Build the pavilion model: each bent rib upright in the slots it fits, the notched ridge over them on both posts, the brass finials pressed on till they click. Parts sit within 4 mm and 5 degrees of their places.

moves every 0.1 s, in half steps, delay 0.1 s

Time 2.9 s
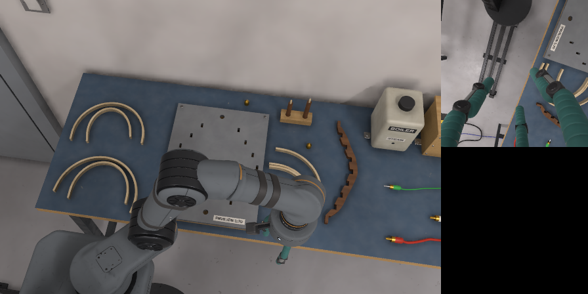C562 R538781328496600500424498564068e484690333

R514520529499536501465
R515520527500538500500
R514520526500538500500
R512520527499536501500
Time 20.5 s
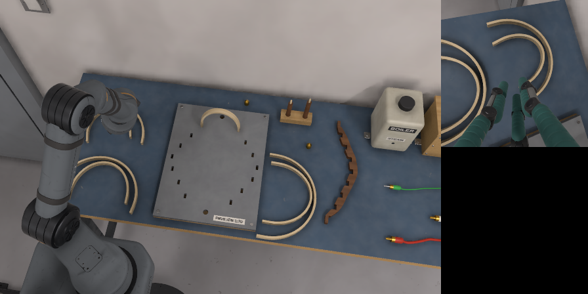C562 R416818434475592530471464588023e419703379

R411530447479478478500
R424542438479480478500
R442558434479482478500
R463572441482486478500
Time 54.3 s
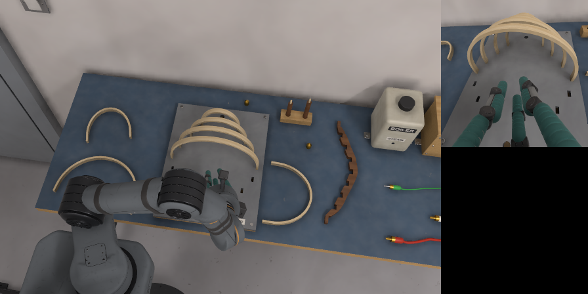C562 R495821392488564576579460546026e481722338

R436502523466482508500
R434502527466482508500
R430500531467482506500
R426500532467480504500
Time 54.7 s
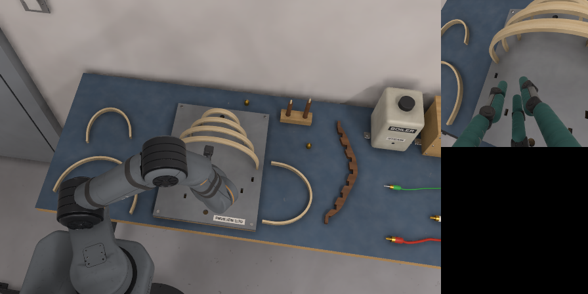C562 R481821397475579556574478564026e472712352

R421502534467480504500
R414502538467480501500
R407504542470480498500
R404506542472482494500
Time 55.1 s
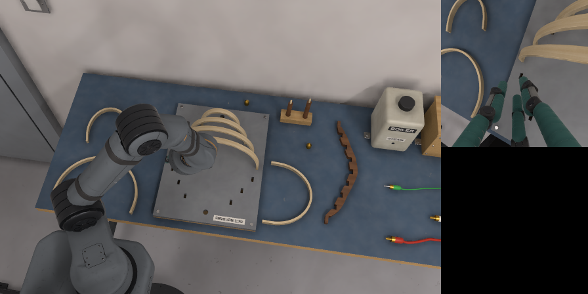C562 R466821404468589533565494576026e460706367

R401508542475482491500
R400510537478486488500
R399514533481490485500
R399520528485492481500
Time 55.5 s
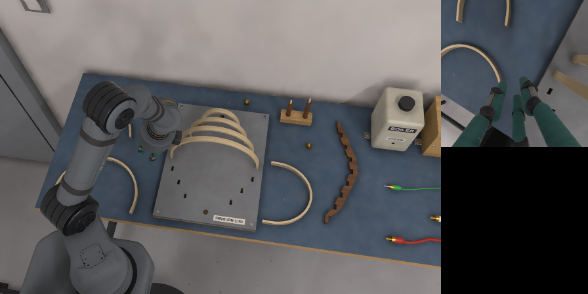C562 R442824414473596509553507584026e443704381

R398526520489496477500
R406540509494500473500
R424554498495504472500
R449558493499504476500
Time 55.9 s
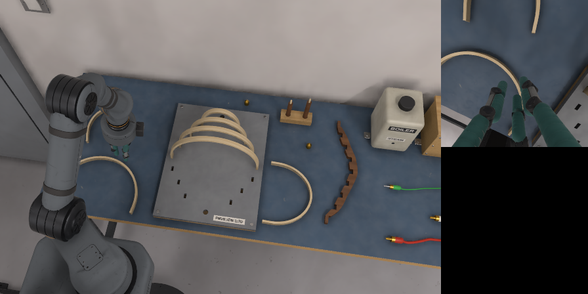C562 R421831418490600500552505585026e421706388

R475550497500504486500
R493534498500502494500
R500514500
hold
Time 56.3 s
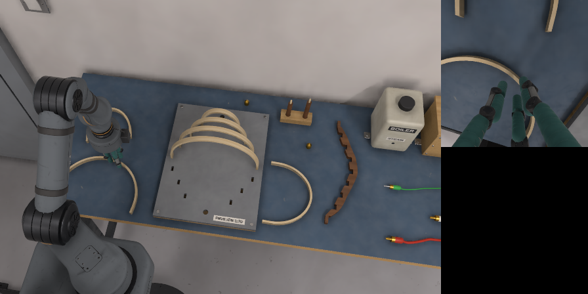C562 R416841417500600500554500584026e411713393

hold
hold
R503514500e500510500
R504526502500502500500
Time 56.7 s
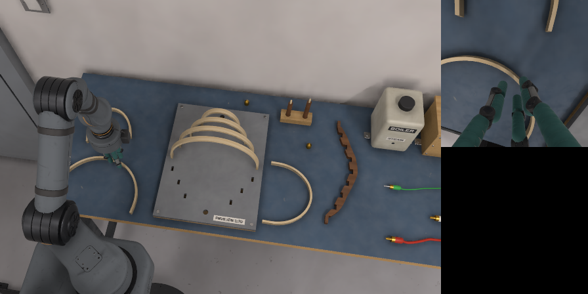C562 R416841417500600500554500584026e411713393

R501534501
R501534501
R501524501
R500512500
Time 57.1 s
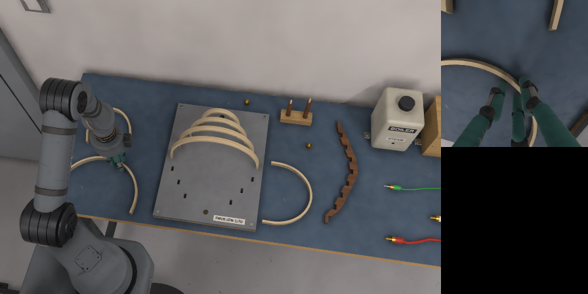C562 R416848417500600500554500584026e411719395

hold
hold
hold
R501500501500500500474
hold
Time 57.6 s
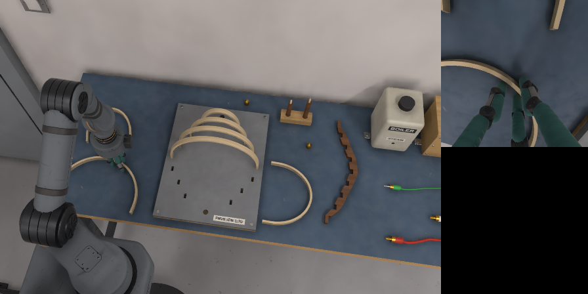C562 R416849417500600500554500584026e411720396

R500500500
hold
hold
hold
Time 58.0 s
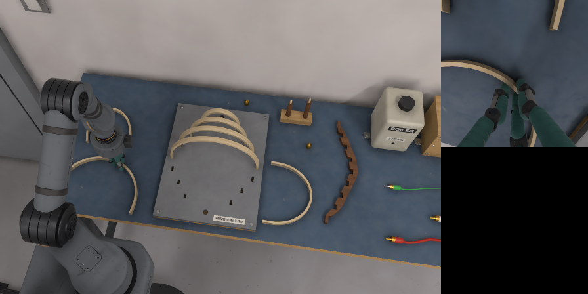C562 R416849417500600500554500584015e411720396

hold
hold
R500480500
R503454500501500499500
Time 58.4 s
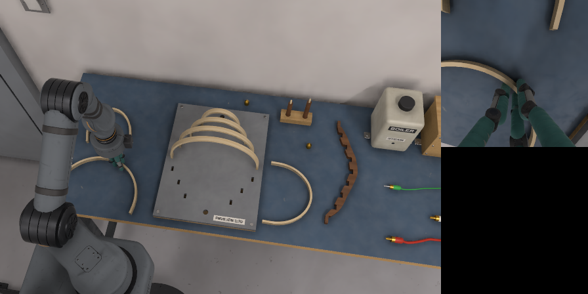C562 R416848417500600500554500584014e411720396

R516430502514498495500
R531418504527496488500
R552424503533496485500
R569434500534496487500
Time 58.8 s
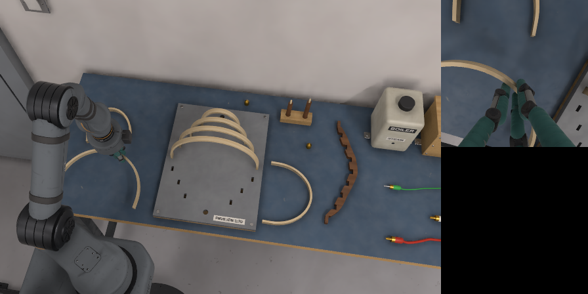C562 R421833418505599515552485584014e410708385

R582446499534496487500
R586452498534496487500
R586454492533496488500
R585454491534494489500
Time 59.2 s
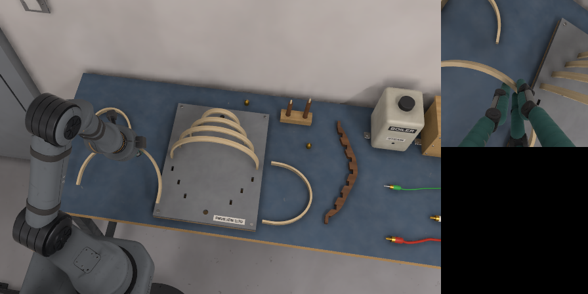C562 R438821417514590541547458578014e416700370

R584458489536494491500e543506429
R582462488536494491500e541518425
R584460481537496489500e558520439
R584460481538496491500e576520452
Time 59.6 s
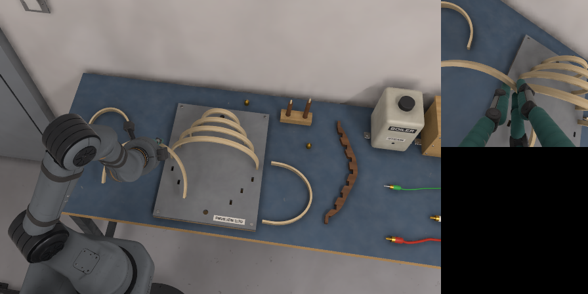C562 R456812414517575564539436566014e427700358

R584466486537496492500
R581468486537496492500
R580468482538496494500
R580468479538496494500e604548458
